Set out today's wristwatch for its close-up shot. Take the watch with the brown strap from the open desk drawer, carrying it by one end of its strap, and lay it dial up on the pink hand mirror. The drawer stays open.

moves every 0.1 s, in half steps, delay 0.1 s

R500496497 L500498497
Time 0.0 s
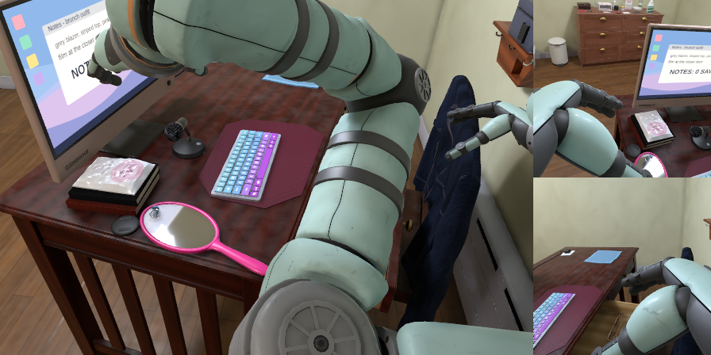C538 R569582382427559534535490593081t513490603i518589604m503590605e650606342 L469548359517566573598491485080t513510603i518411604m503411605e534554358

Lm500501500
Li498500500m500516499
Li497500500m500537488
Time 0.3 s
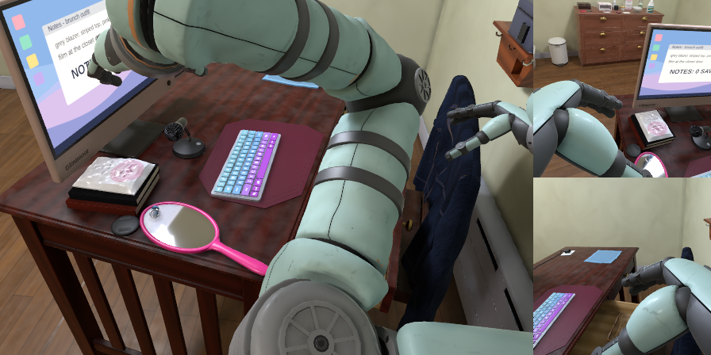C538 R569582382427559533535491593081t513490603i518589604m503590605e650606342 L469548359517566573598491485080t513510603i518411604m503411605e534554358

Li496500500m501548468
Li497500500m502537463
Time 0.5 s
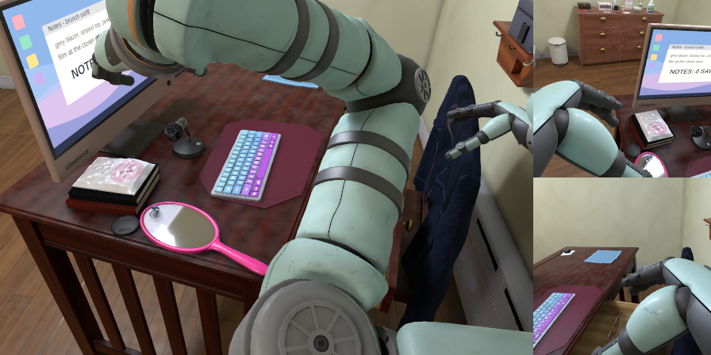C538 R569582382427559533535491593081t513490603i518589604m503590605e650606342 L469548359517566573598491485074t513510603i516411604m503436600e534554358

Li498500500m502518471
Lm501505487
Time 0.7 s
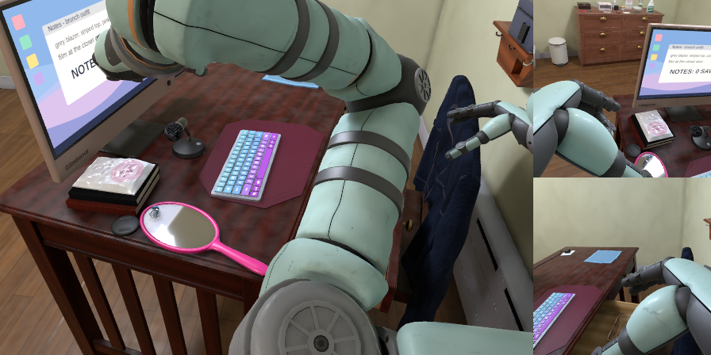C538 R569582382427559533535491593081t513490603i518589604m503590605e650606342 L469548359517566573598491485062t513510603i514411604m505461573e534554358

Lm500502494
L500496497i499501500m500500496
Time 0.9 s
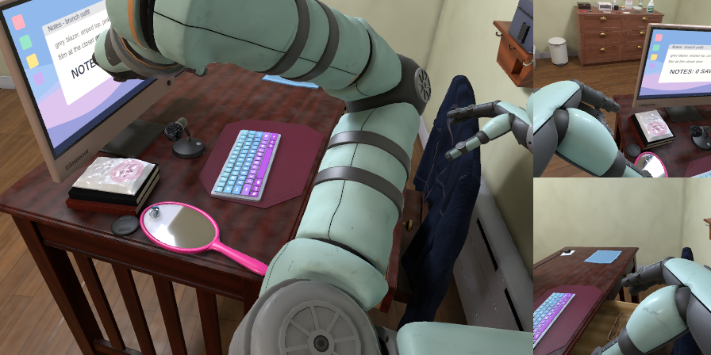C538 R569582382427559533535491593081t513490603i518589604m503590605e650606342 L469548359517566573598491485060t513510603i513411604m505463566e534554358

L501494484494492500500t500494501i499506501
L501488465484478499500t500491499i500510497
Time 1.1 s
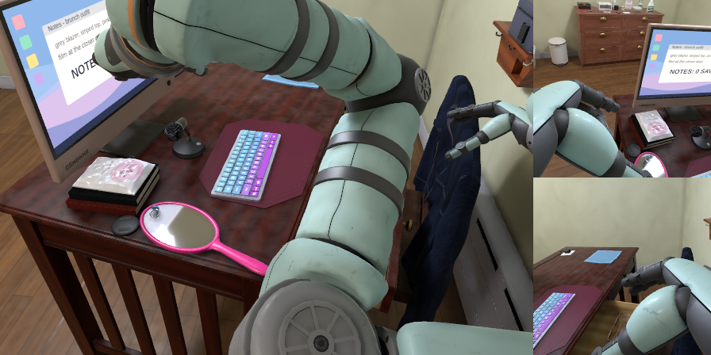C538 R569582382427559533535491593081t513490603i518589604m503590605e650606342 L469548359517566573598491485060t513511603i513412604m505464564e534554358

L504484453482470499500t500489495i500514490
L509484450482468499500t500487489i500513487
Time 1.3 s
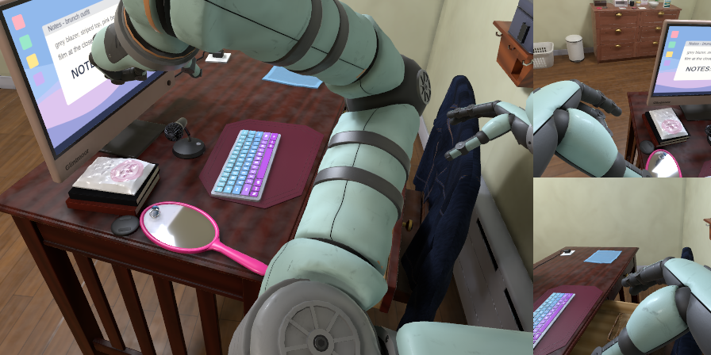C538 R569582382427559533535491593081t513490603i518589604m503590605e650606342 L469546354510572569599490496049t513504604i513420604m505463563e534554358

L512484450480466497500t500488488i500511490
L516484452479466499500t500488491i501510495
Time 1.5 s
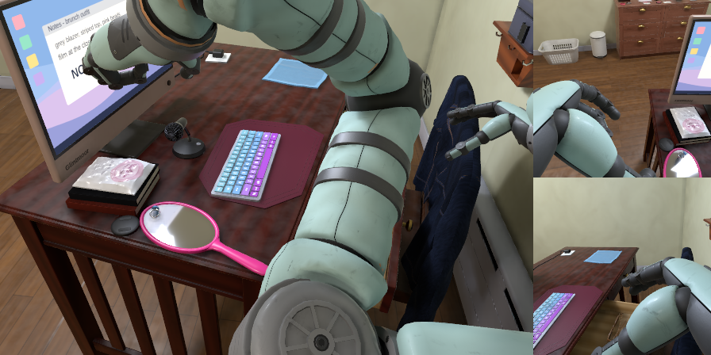C538 R569582382427559533535491593081t513490603i518589604m503590605e650606342 L469546350504575566599489506040t513498600i513428596m505463563e534554358

L519484455480466500500t501489495i501509498
L524482456483466500500t500497499i500502499m500500499
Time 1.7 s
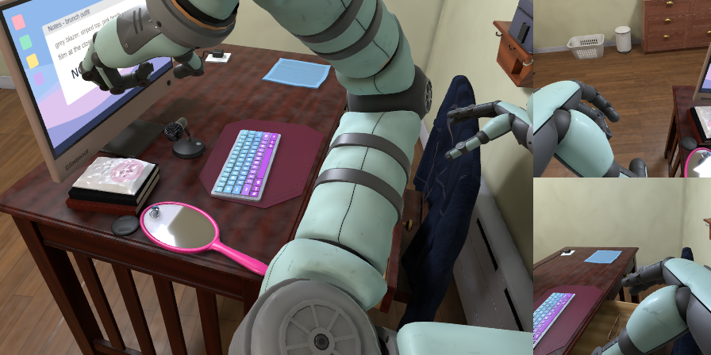C538 R569582382427559533535491593081t513490603i518589604m503590605e650606342 L471544345496580560597490520029t513490593i513433592m505463563e534555358

L526482456482466502500t500490497i501509497m500500497
L531482457480466500500t500497499i500501500m500501500
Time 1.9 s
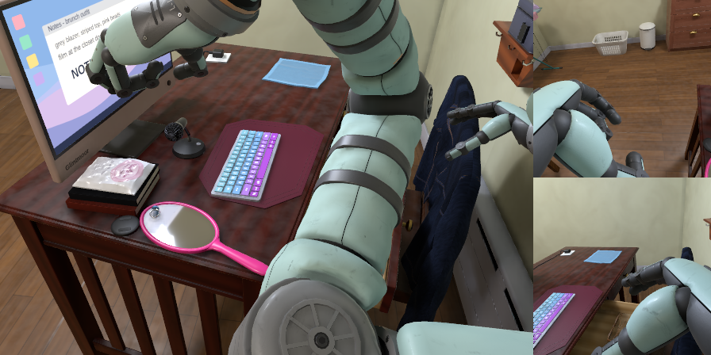C538 R569582382427559533535491593081t513490603i518589604m503590605e650606342 L474542339486584552593493537022t513486591i514437591m505463562e535556358

L533482463482466499500m500500501
L538482467482466502500t501502500i500499501
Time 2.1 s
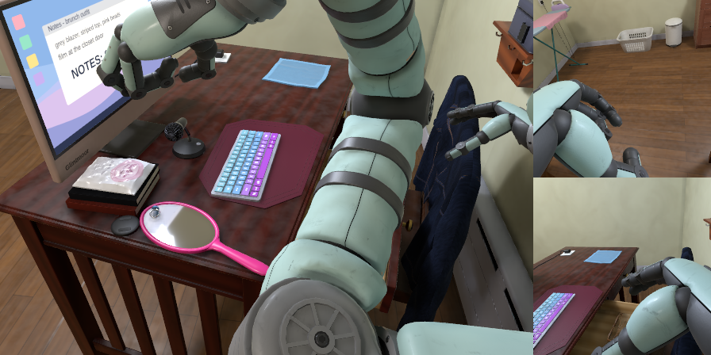C538 R569582382427559533535491593081t513490603i518589604m503590605e650606342 L477541334480588543587496549016t513481590i514441590m505464562e536558359

L541484470482466502500t501501501i500499501e500524506
L544484473483466500500e494524509
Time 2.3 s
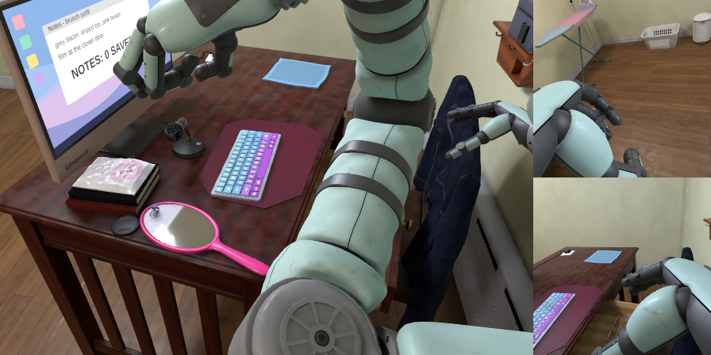C538 R569582382427559534535491593081t513490603i518589604m503590605e650606342 L482539330474590534580500560018t514482590i514440591m505463563e537559359

L542484477482466499500t500499500e489524511
L544486481480466500500
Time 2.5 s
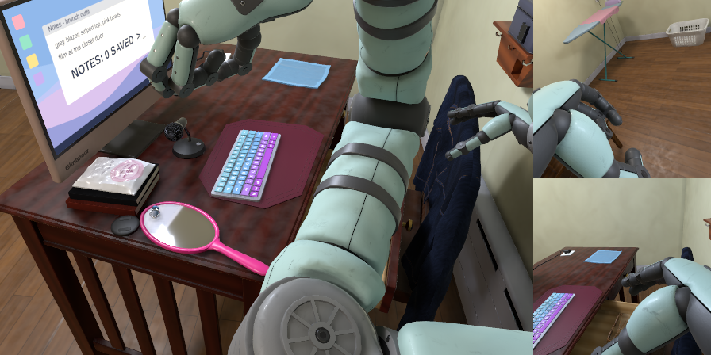C538 R569582382427559534535491593081t513490603i518589604m503590605e650606342 L486537327470592525571505570018t514482591i514439592m505463563e536561359

L547490487482466502500e496528507
L548492488483466500500e492528509
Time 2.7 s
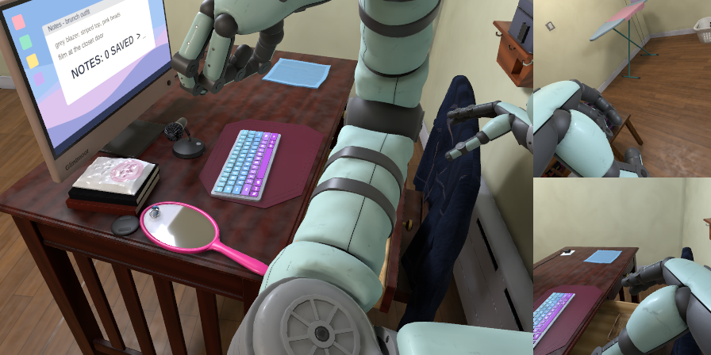C538 R569582382427559533535491593081t513490603i518589604m503590605e650606342 L491536325467593514561511578018t514482590i514439592m505463563e535564360

L547494492483464500500e487528510
L547498498484464499500e485530510
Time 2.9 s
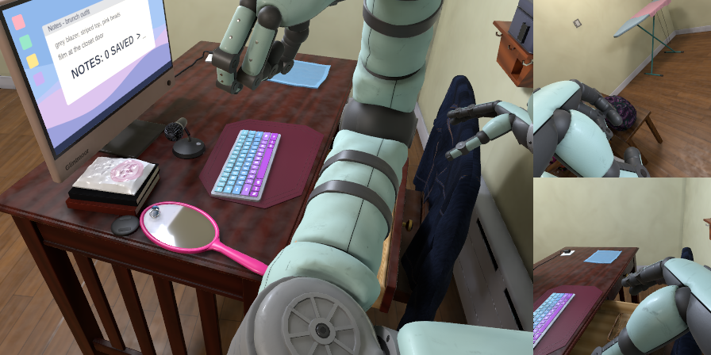C538 R569582382427559534535491593081t513490603i518589604m503590605e650606342 L496536324465594506553515583017t514482590i514439592m505463563e534566361

L545502505483464497500e482532510
L544504507483464497500e478534512
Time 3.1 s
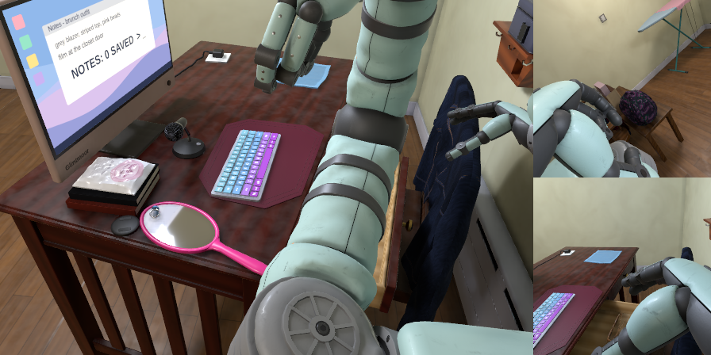C538 R569582382427559533535491593081t513490603i518589604m503590605e650606342 L501536324465593495541520589017t514482590i514439592m505463563e532569363

L543510511486464497500e469536515
L541516515487464496500e477538509
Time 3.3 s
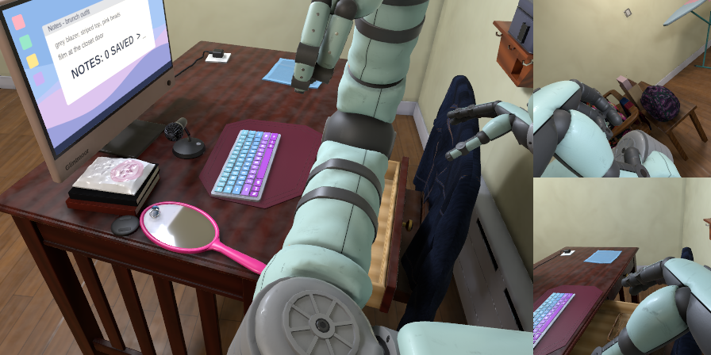C538 R569582382427559533535491593081t513490603i518589604m503590605e650606342 L508537325467593482525527593017t514482590i514439592m505463563e529573364

L537522517489464494500e490542504
L536528518491464494500e475544506
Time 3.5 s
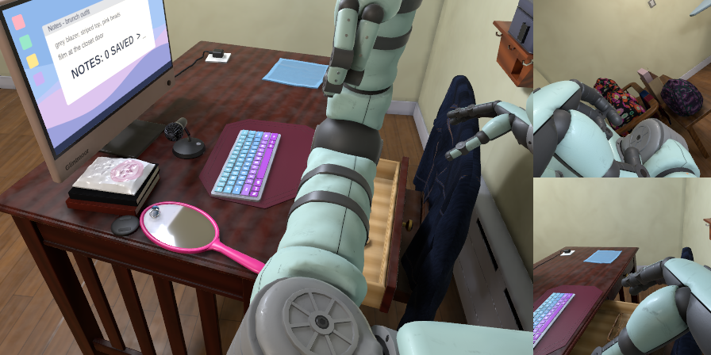C538 R569582382427559534535491593081t513490603i518589604m503590605e650606342 L512539327472592473513531594017t514482590i514439592m505463563e526577365

L536536521491462494500e444546512
L531542522494462494500e415542512
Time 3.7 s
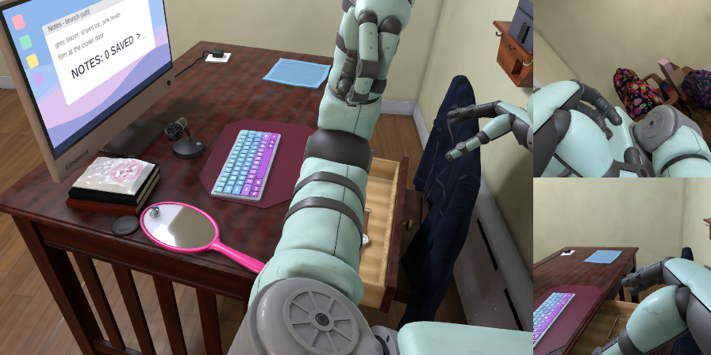C538 R569582382427559534535491593081t513490603i518589604m503590605e650606342 L517543329477591466500535594017t514482590i514439592m505463563e523581366

L527552527499462493500e393538510
L526560528503462494500e380534503
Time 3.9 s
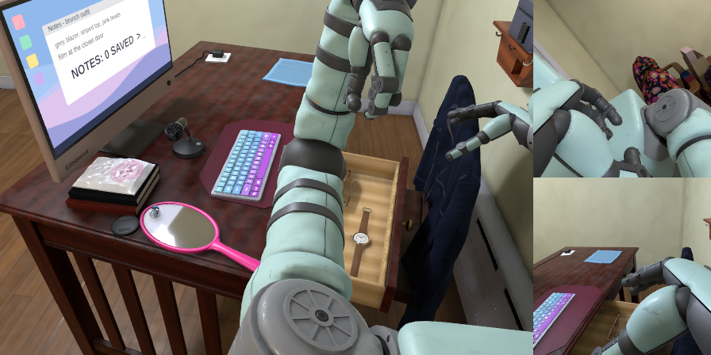C538 R569582382427559533535491593081t513490603i518589604m503590605e650606342 L521548333484591461487537592017t514482590i514439592m505463563e515586367

L523570528506462494500e371528492
L522576529510462493500e371520480
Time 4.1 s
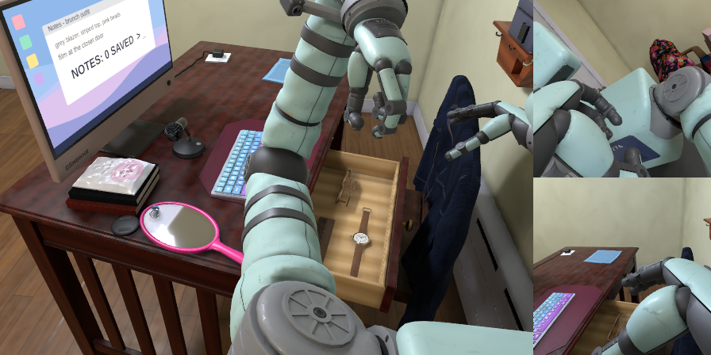C538 R569582382427559533535491593081t513490603i518589604m503590605e650606342 L524556336491591460474536589017t514482590i514439592m505463563e503590367

L520586531514462497500e375514470
L517592534517464500500e388510463
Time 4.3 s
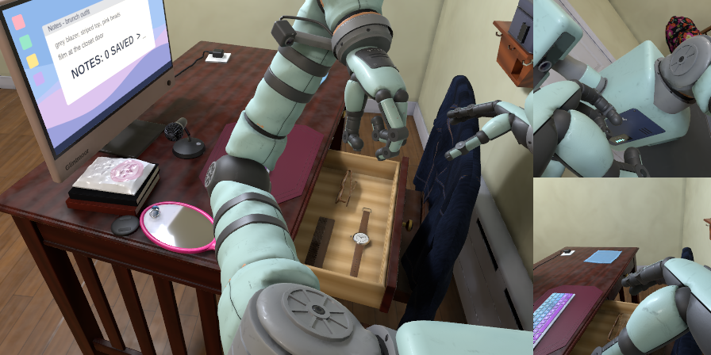C538 R569582382427559533535491593081t513490603i518589604m503590605e650606342 L527565340498593463462533586017t514482590i514439592m505463563e489593365

L516596535518466501500e409514461
L515598534520468503500
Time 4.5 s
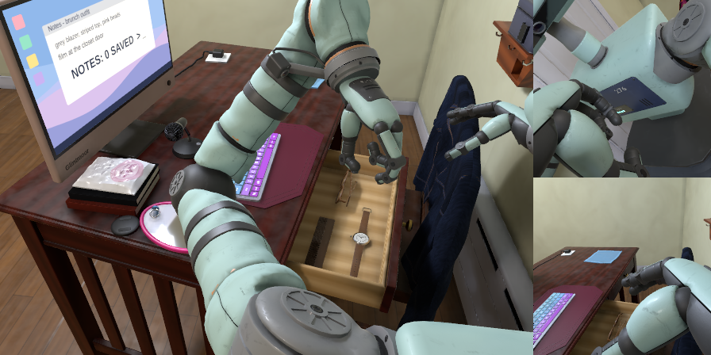C538 R569582382427559533535491593081t513490603i518589604m503590605e650606342 L528576345502595469450528582017t514482590i514439592m505463563e477595361

L515598534520470503500
L516596538520472503500
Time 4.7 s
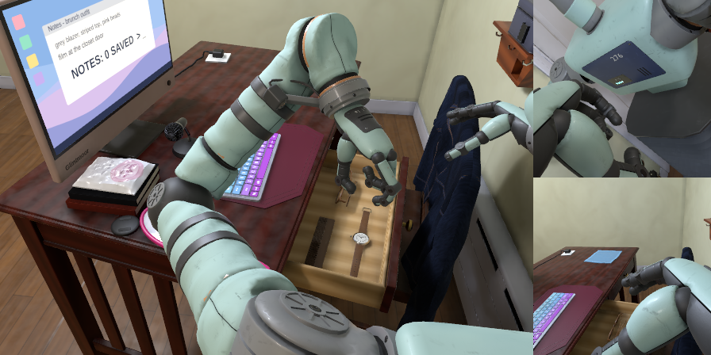C538 R569582382427559533535491593081t513490603i518589604m503590605e650606342 L530585348504597474442523578017t514482590i514439592m505463563e470598357

L517594539520472503500
L517594542521470504500e484544473
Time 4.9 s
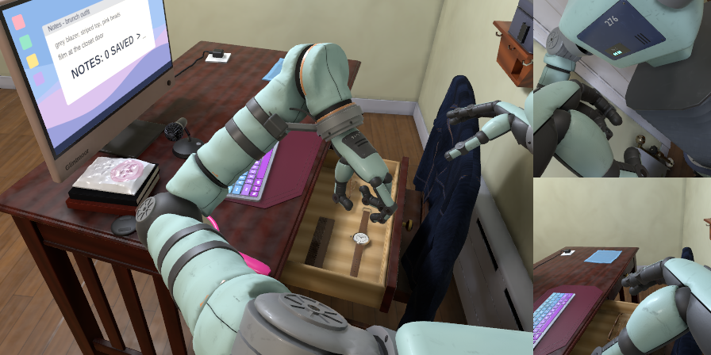C538 R569582382427559533535491593081t513490603i518589604m503590605e650606342 L532599354505598483432516572017t514482590i514439592m505463563e466602354

L519592546520468503500
L522588549518468501500
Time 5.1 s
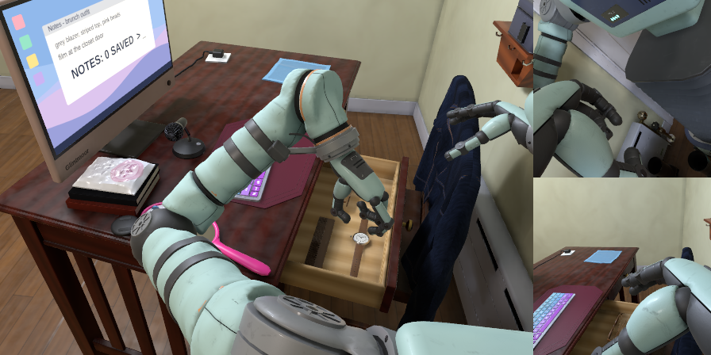C538 R569582382427559533535491593081t513490603i518589604m503590605e650606342 L533608358505599489426511566017t514482590i514439592m505463563e464607351

L525586552520468500500
L528584555520466500500
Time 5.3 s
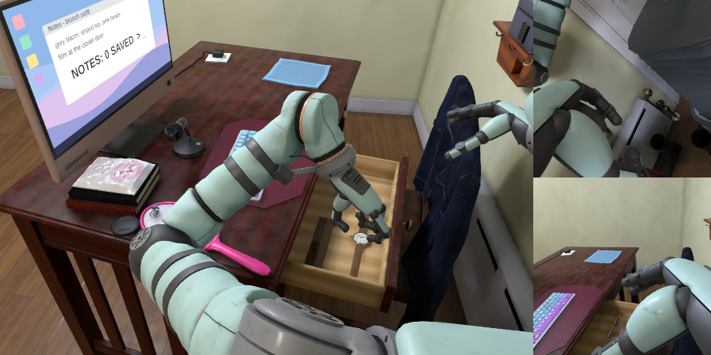C538 R569582382427560533535491593081t513490603i518589604m503590605e650606342 L535618364505600497418506557017t514482590i514439592m505463563e463612348

L528582558518464498500
L529582559518464498500
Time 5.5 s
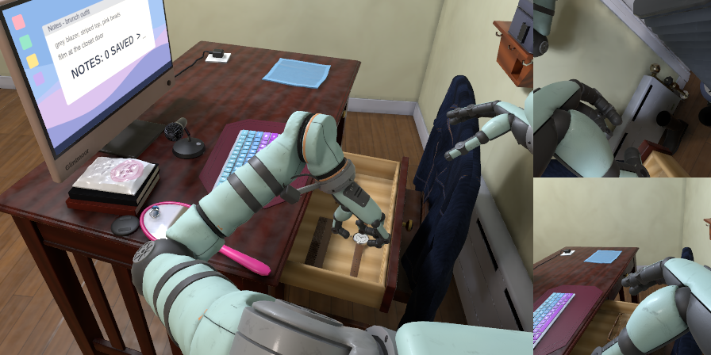C538 R569582382427560533535491593081t513490603i518589604m503590605e650606342 L538628371505600504411502546017t514482590i514439592m505463563e463617345

L526576553517468497500
L523564545516472496500e527550478
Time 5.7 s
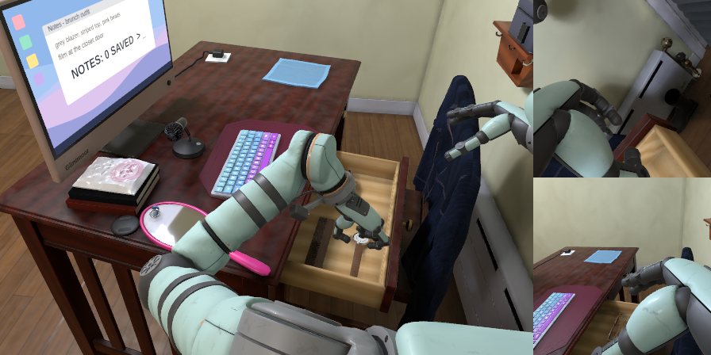C538 R569582382427560533535491593081t513490603i518589604m503590605e650606342 L541640379504599513405500531017t514482590i514439592m505463563e465622343

L516542530511480497500
L509514511
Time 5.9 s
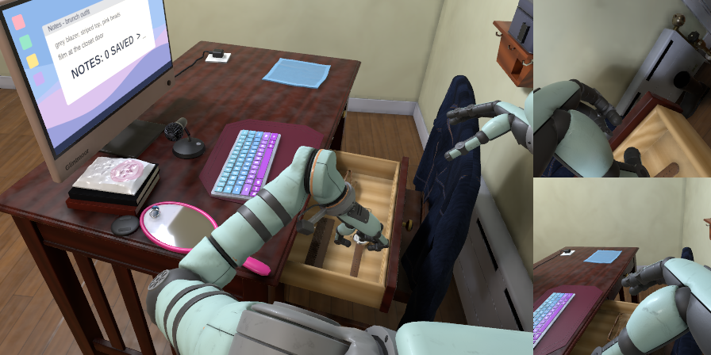C538 R569582382427560533535491593081t513490603i518589604m503590605e650606342 L543647384504598518402500522017t514482590i514439592m505463563e468627341

hold
L503494497
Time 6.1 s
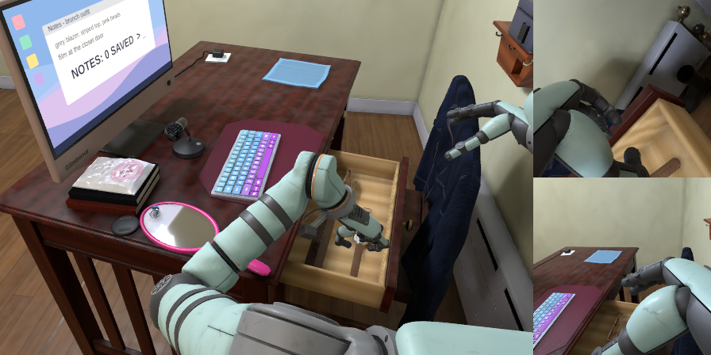C538 R569582382427559533535491593081t513490603i518589604m503590605e650606342 L544648385504598519402500520017t514482590i514439592m505463563e469629340

hold
hold
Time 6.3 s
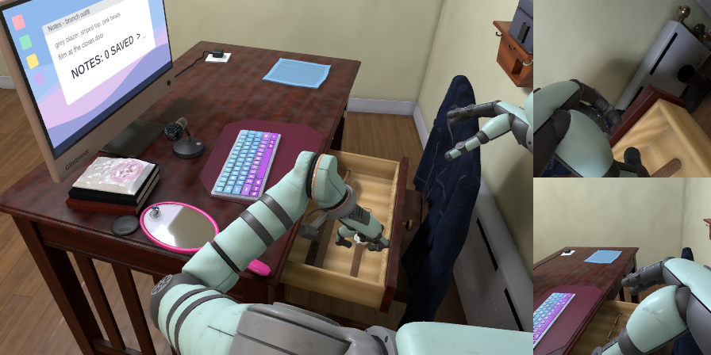C538 R569582382427559533535491593081t513490603i518589604m503590605e650606342 L544648385504598519402500520017t514482590i514439592m505463563e469629340

hold
L503494497
L503492497
hold
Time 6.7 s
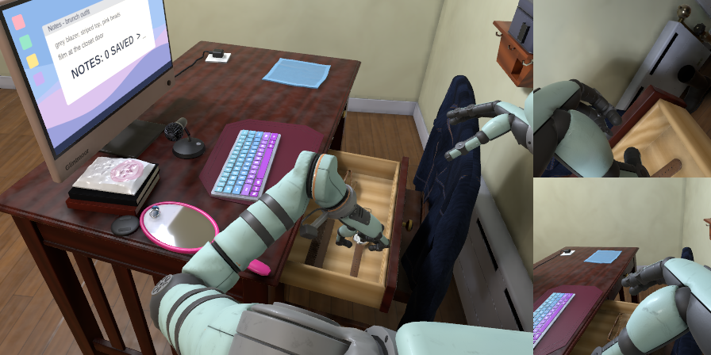C538 R569582382427559533535491593081t513490603i518589604m503590605e650606342 L544648385504598519402500520017t514482590i514439592m505463563e469629340

hold
hold
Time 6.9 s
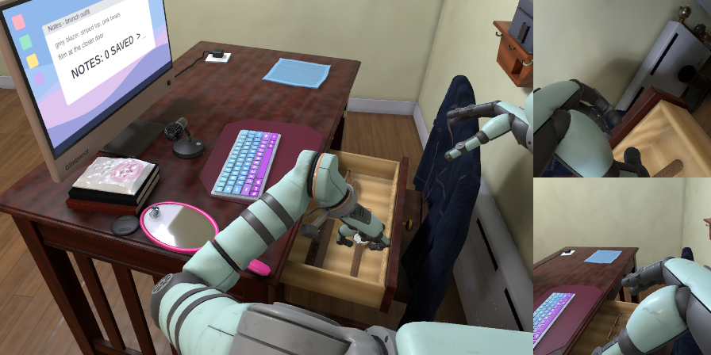C538 R569582382427559533535491593081t513490603i518589604m503590605e650606342 L544648385504598519402500520017t514482590i514439592m505463563e469629340

Le492484506
Le470454516
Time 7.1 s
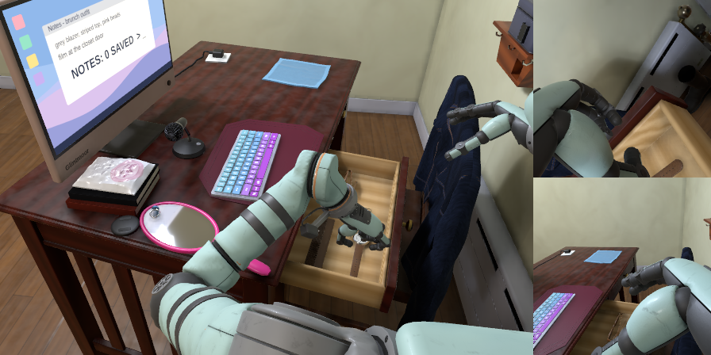C538 R569582382427559533535491593081t513490603i518589604m503590605e650606342 L545648385504598519402500520017t514482590i514439592m505463563e469629340

Le461432523
R500498497 Le464424526
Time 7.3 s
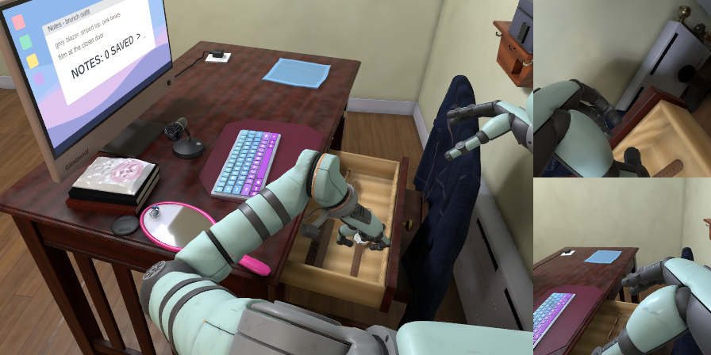C538 R569582382427559534535491593081t513490603i518589604m503590605e650606342 L545648385503598519402499520017t514482590i514439592m505463563e466624341

Le469420526
Le476418524
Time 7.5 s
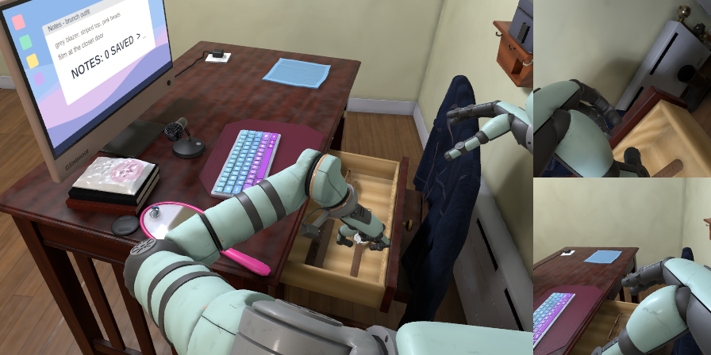C538 R569582382427559533535491593081t513490603i518589604m503590605e650606342 L545648385503598519402499520017t514482590i514439592m505463563e461616344

Le486420523
Le493422521
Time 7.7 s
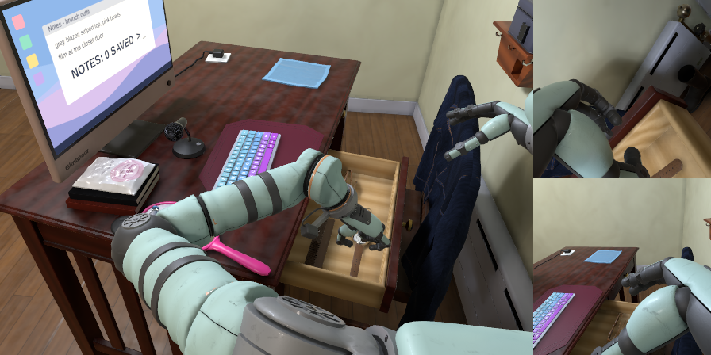C538 R569582382427559533535491593081t513490603i518589604m503590605e650606342 L544648385503598519402499520017t514482590i514439592m505463563e458606347

Le499446516
hold
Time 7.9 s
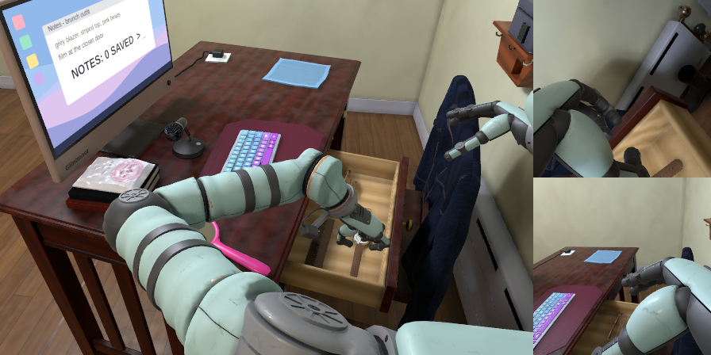C538 R569582382427559533535491593081t513490603i518589604m503590605e650606342 L544648385504598519402500520017t514482590i514439592m505463563e457597349

hold
L503514508497502500500
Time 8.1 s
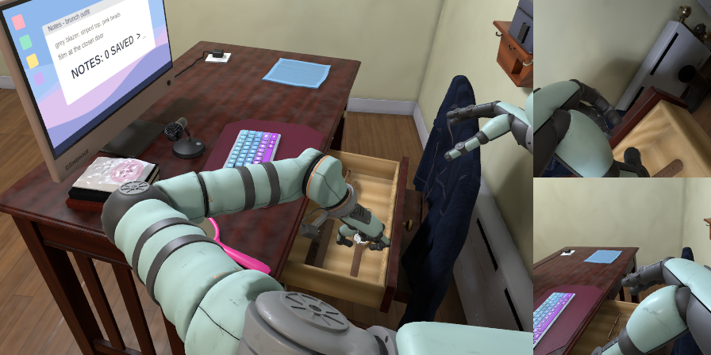C538 R569582382427559533535491593081t513490603i518589604m503590605e650606342 L544648385504598519402500520017t514482590i514439592m505463563e457595350

L507532518493504501500
L512552531487508504500
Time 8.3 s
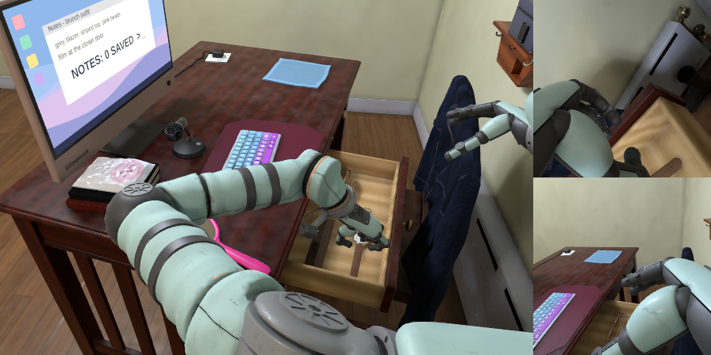C538 R569582382427559534535491593081t513490603i518589604m503590605e650606342 L545650386504598517402500521017t514482590i514439592m505463563e458596350

L515570542484512504500
L518578545482512504500
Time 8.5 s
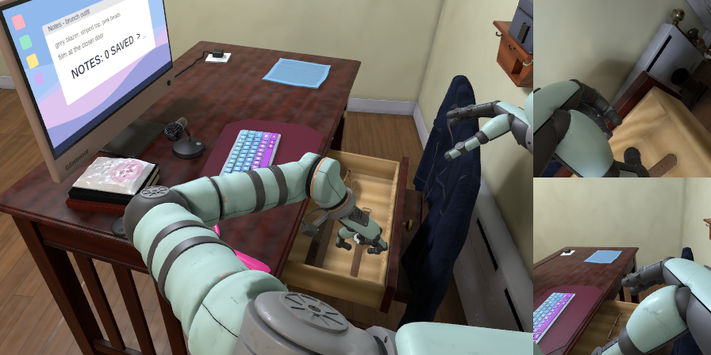C538 R569582382427560534535491593081t513490603i518589604m503590605e650606342 L546655389503599513403500524017t514482590i514439592m505463563e462599353

L517576542483510506500
L512568528490508504500
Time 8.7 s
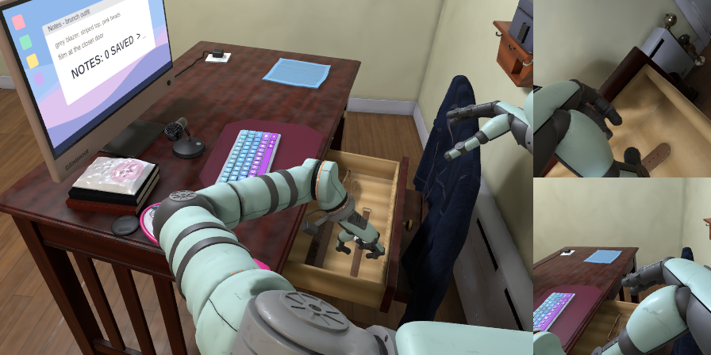C538 R569582382427560534535491593081t513490603i518589604m503590605e650606342 L547664394502600505404500528017t514482590i514439592m505463563e470604356

L507560513496504501500
L504546504
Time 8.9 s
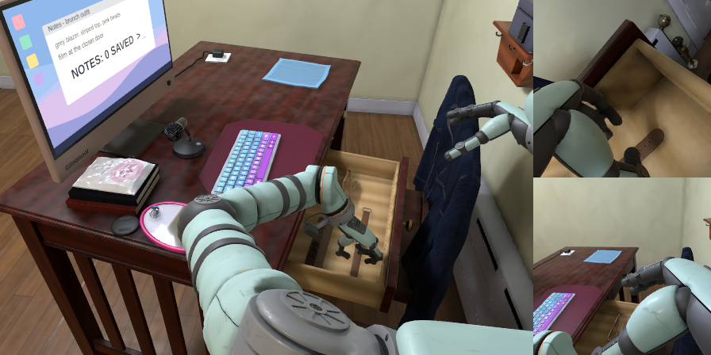C538 R569582382427559533535491593081t513490603i518589604m503590605e650606342 L549674398501600500405501532017t514482590i514439592m505463563e478608358

L501532499
L500524497
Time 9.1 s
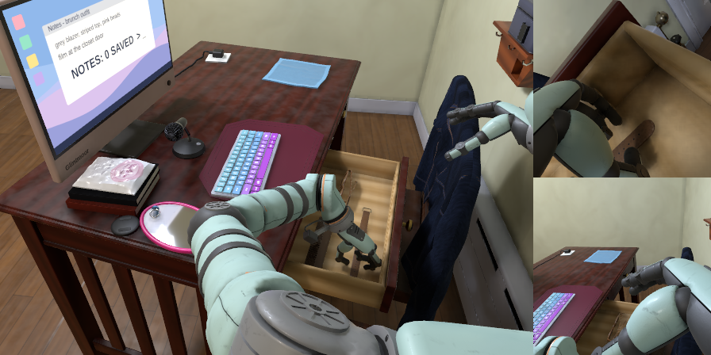C538 R569582382427559534535491593081t513490603i518589604m503590605e650606342 L549678399501600499405501532017t514482590i514439592m505463563e481611358

L500516497
L499510499
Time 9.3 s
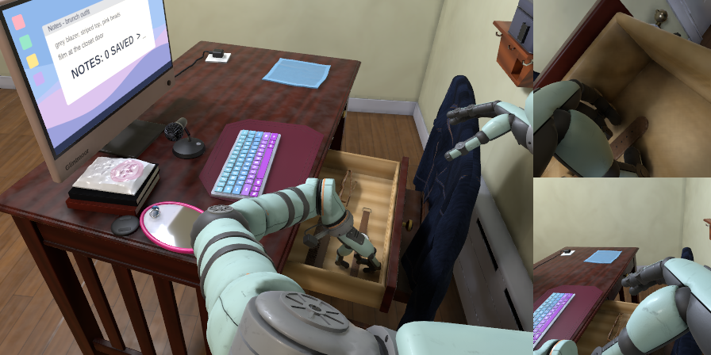C538 R569582381427559534535490593081t513490603i518589604m503590605e650606342 L549681399501600500405501532017t514482590i514440591m505463563e482612358

hold
Lt499501501
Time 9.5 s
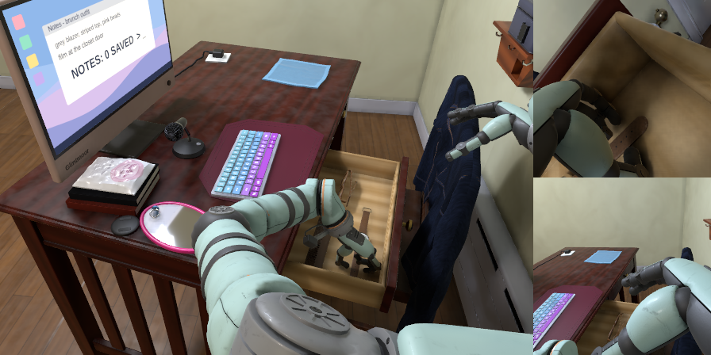C538 R569582381427559534535490593081t513490603i518589604m503590605e650606342 L549681399501600500405501532017t514482590i514440590m505463563e483613358

Li499499502
hold
L499506499t499501502
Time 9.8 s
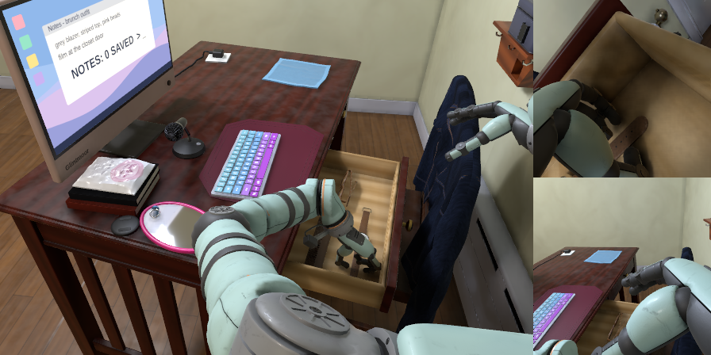C538 R569582381427559534535491593081t513490603i518589604m503590605e650606342 L549681399501600500405501532017t514482590i514440590m505463563e483613358

L499504499t500498501i500501502
Lt500496501i500504502
L499504499i500504501
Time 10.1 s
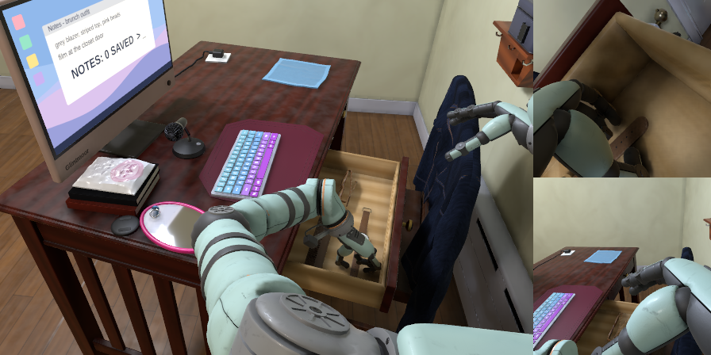C538 R569582381427559533535491593081t513490603i518589604m503590605e650606342 L549681399501600500405501532017t514481590i514440591m505463563e483613358

Lt500496500i500504501
Li500504501
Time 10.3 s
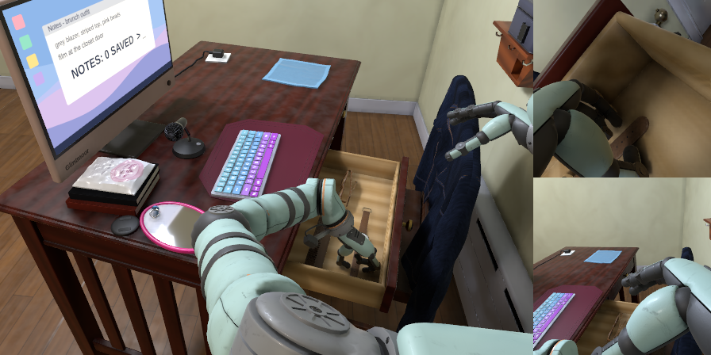C538 R569582382427559533535491593081t513490603i518589604m503590605e650606342 L550681399501600500405501532013t514479590i514443591m505463563e483612358

Lt500497500i500504501
Li500504501
